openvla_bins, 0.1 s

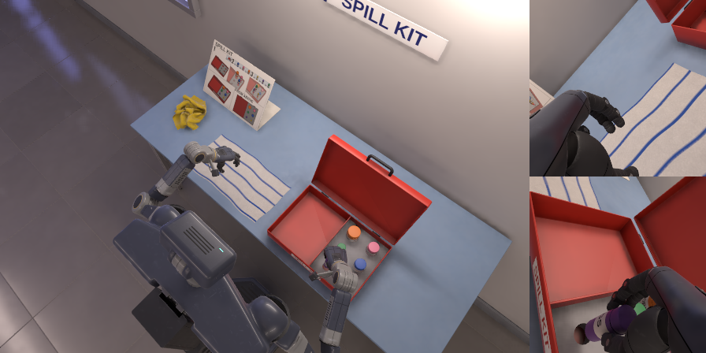R 257 338 1431, 5 44 90, -5 -89 44, 24, tips 15 27 124, 24 65 125, 5 65 126, -10 43 56, -22 42 51. L -156 -42 1574, 4 46 89, -85 49 -22, 50, tips 15 -14 124, 23 -79 125, 6 -79 125, -10 -40 66, -22 -39 60. Base. Camera 2393, -4 -46 -89

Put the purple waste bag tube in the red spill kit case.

128 132 135 129 128 128 24 128 128 128 128 128 128 128 128 128 128 128 128 128 128 128 128 128 128 128 128 128 134 128 128 128 128 128 128 128 128 128 128 128 128 128 128 128 128 128 128
